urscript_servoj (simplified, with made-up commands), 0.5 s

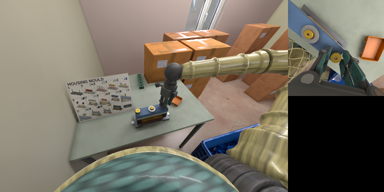R joints 130 63 54 139 101 77 -139, 486 -244 142, 0 0 -100, 47 -88 0, 34. Torso joints 575. Base. Head -13 46. Camera 129 -19 624, 68 -16 -72, -23 -97 0
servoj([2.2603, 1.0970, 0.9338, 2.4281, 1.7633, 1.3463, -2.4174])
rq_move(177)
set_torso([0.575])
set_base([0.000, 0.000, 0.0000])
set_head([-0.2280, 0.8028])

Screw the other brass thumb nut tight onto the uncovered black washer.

servoj([2.2631, 1.0982, 0.9319, 2.4276, 1.7651, 1.3461, -2.2767])
rq_move(211)
set_base([0.000, 0.000, -0.0002])
